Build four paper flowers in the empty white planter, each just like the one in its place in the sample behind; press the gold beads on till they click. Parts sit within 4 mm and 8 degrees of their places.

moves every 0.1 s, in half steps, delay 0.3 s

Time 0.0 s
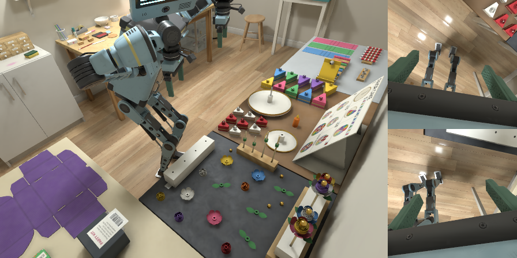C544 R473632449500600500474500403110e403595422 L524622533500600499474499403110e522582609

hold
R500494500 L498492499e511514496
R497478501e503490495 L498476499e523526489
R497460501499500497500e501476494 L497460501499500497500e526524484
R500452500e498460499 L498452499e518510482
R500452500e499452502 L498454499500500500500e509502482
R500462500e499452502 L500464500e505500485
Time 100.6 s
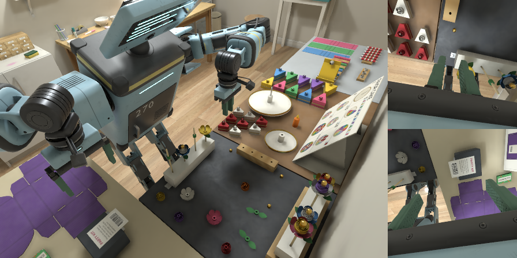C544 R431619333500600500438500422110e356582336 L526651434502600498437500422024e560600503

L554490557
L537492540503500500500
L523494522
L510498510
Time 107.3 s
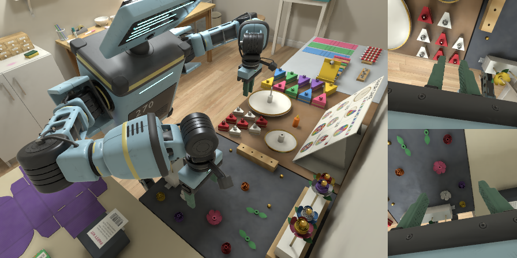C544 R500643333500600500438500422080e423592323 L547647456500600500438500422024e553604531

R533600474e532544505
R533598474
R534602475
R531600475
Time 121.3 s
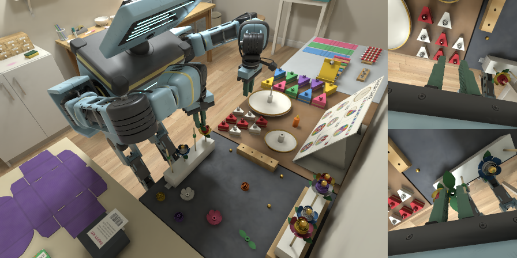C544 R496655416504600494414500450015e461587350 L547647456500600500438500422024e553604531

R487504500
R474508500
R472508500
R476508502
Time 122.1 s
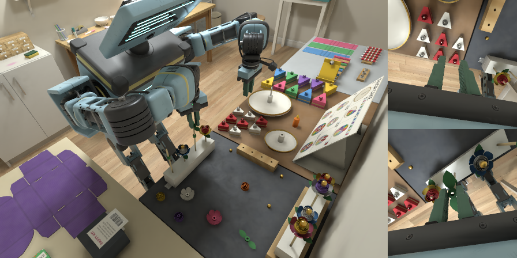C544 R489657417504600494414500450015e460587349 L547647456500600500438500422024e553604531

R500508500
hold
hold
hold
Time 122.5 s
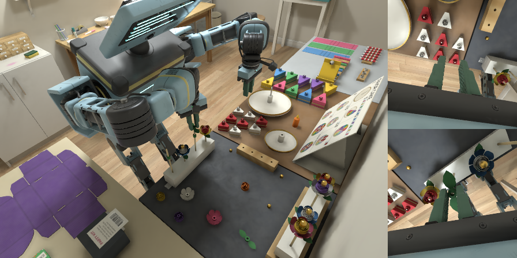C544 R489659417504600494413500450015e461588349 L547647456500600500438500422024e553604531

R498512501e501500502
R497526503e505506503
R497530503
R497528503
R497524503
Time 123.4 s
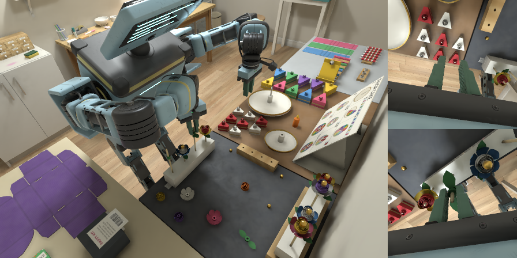C544 R488666417503600494413500450015e462591350 L547647456500600500438500422024e554604531

hold
hold
hold
hold
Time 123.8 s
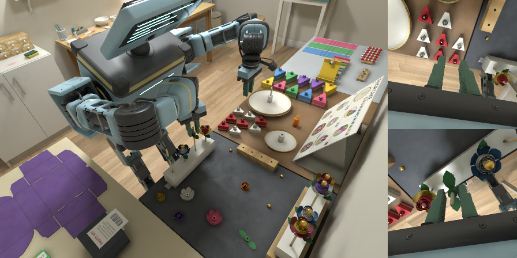C544 R488668417503600494414500450025e463592350 L547647456500600500438500422024e554604531

hold
hold
R499484498
R497466500
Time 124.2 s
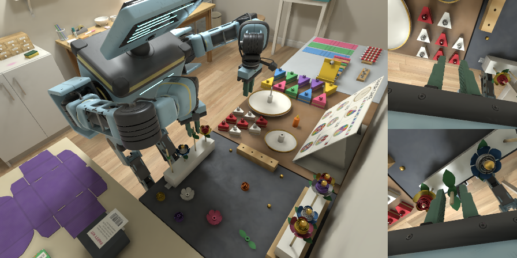C544 R488668417503600494414500450025e463592350 L547647456500600500438500422024e554604531

R498448501500494500500
R500440497500486500500
R498460478501478502500
R496488457501474502500e467502462
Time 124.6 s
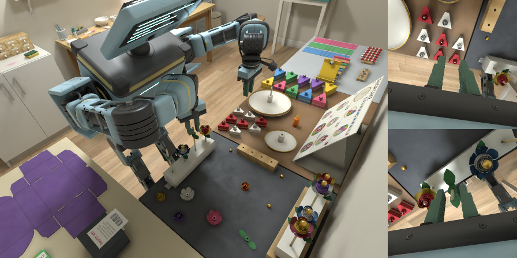C544 R488664417504600494413500450025e462590350 L547647456500600500438500422024e554604531

R495516430501472502500e454520442
R495538411501472502540e445534431
R493552405501472502540e437542435
R493554405501472502540
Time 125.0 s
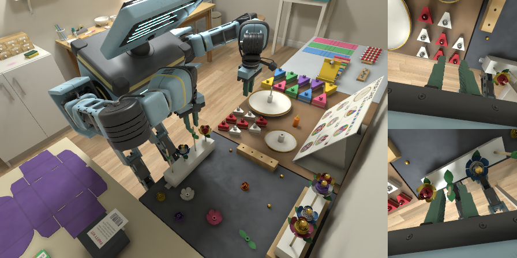C544 R488656414504600495420500439025e456588345 L547647456500600500438500422024e554604531

R494554407501472502531
R494556407500474503500
R493558408500474503500
R491562415500472503500
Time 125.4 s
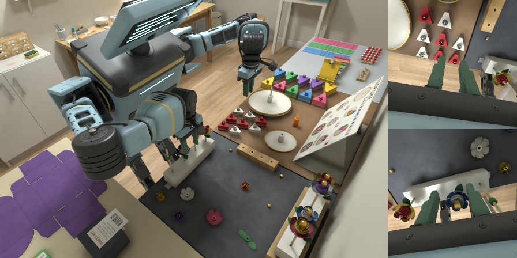C544 R486666393504600498437501422054e443596330 L547647456500600500438500422024e554604531

R487568439501472502500e458534480
R486574463500472500500e476532489
R485574491498472501500
R486568511500474503500
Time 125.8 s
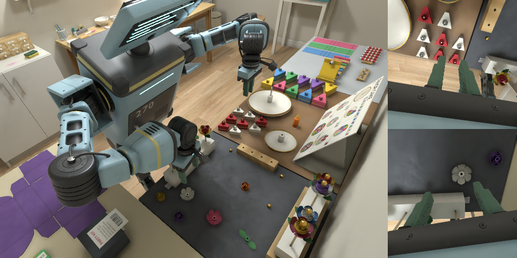C544 R485679373502600499455500411071e429606322 L547647456500600500438500422024e554604531

R490552513500478503500
R495532507500484500500
R500514503500492500500
hold
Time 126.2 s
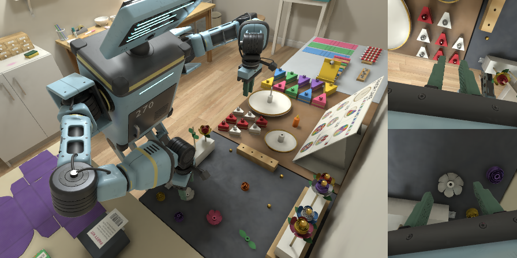C544 R481695370500600500475500403071e427614320 L547647456500600500438500422024e554604531

hold
R498514501500500500497
R500530503
R500534503500500500497
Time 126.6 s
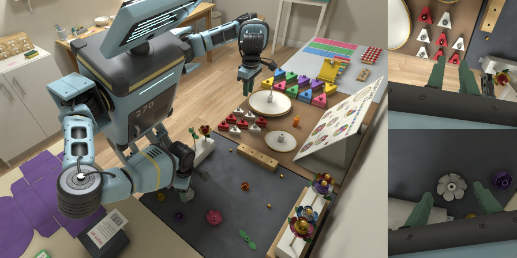C544 R481699370500600500482500402071e428616321 L547647456500600500438500422024e554604531

R500528500
R500516500500500500497
hold
R500500500499500498497
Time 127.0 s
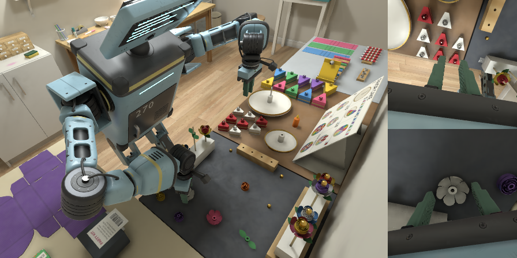C544 R481704371500600500482500402064e429620321 L547647456500600500438500422024e554604531

hold
R500500500500500500497
hold
hold
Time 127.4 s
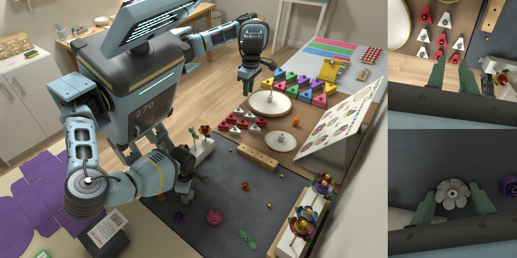C544 R481706371500600500482500402058e430621322 L547647456500600500438500422024e554604531

R500500500500500500497
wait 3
R500484500500504500500
R502466496500506500500
R508442488500508500500e491462495
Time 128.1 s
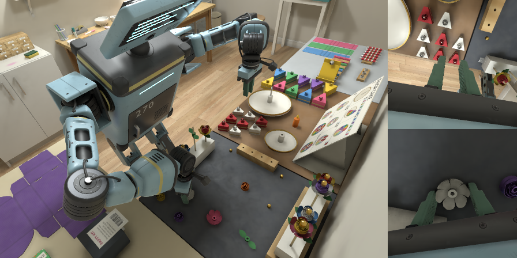C544 R481706371500600500482500402055e430621322 L547647456500600500438500422024e554604531

R516424485500510500500e492452496
R526416500500510500500e504452502
R532416521501512502500e526454513
R538420544500512500500
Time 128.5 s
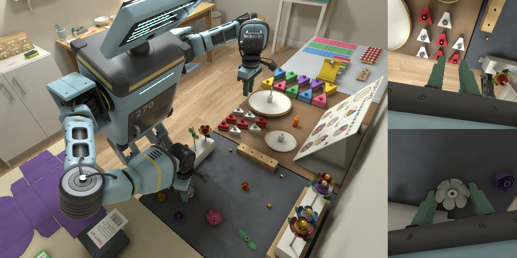C544 R481699370500600500478500402055e428616321 L547647456500600500438500422024e554604531

R542426561500510500500
R541432570500510500500
R541434573500510500500
R540434575500510500500
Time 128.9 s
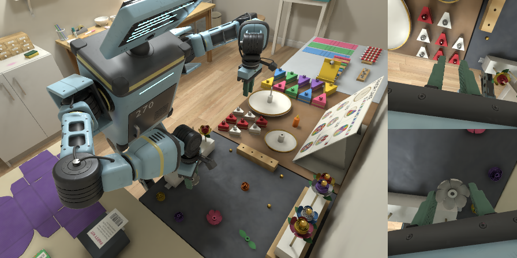C544 R488681374500600500469500405055e433606323 L547647456500600500438500422024e554604531

R537436578502512499500e557458552
R527440581502512499500
R512446582500510500500
R489466576500510500500
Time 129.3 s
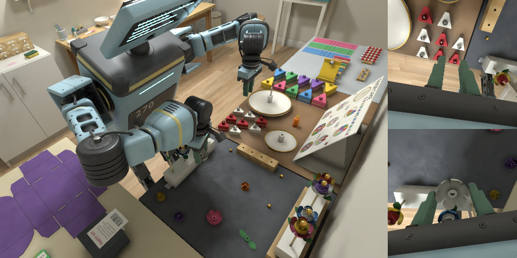C544 R497666389500600499462500407055e447599332 L547647456500600500438500422024e554604531

R471482562500510500500
R470494542500508500500
R479500522503506500500
R489502509
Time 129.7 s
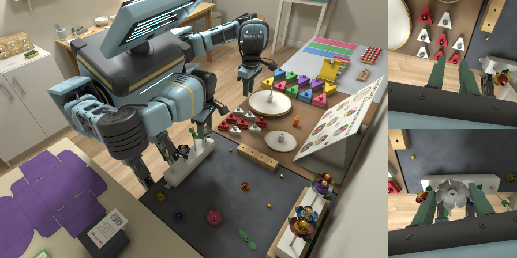C544 R500654407500600499454500411055e457591344 L547647456500600500438500422024e554604531

hold
R500500500500500500500
hold
R498500501
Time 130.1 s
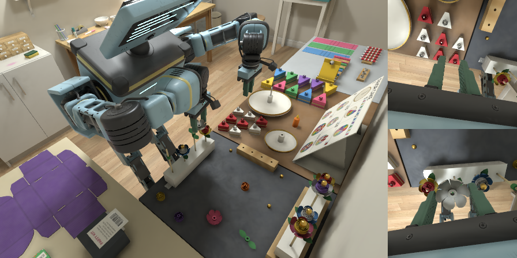C544 R495654413500600500450500413055e458589346 L547647456500600500438500422024e553604531

R486504508e500494503
R473508517498500501500e503492507
R471510518e503492507
R476510514
R485508507
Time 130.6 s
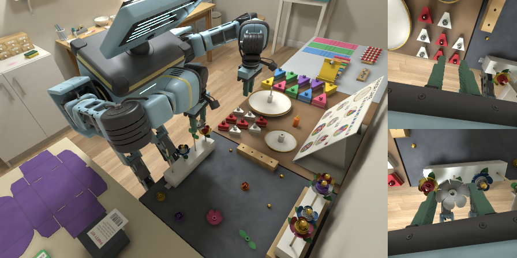C544 R494654414500600500450500413055e458589346 L547647456500600500438500422024e553604531

R495508504
R498512501
R500514500
hold
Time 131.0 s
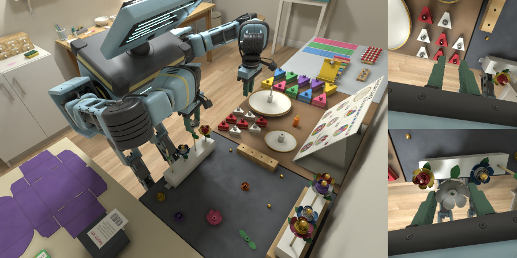C544 R488656417500600499450499413055e459588347 L547647456500600500438500422024e554604531

hold
R500500500
hold
R500502500
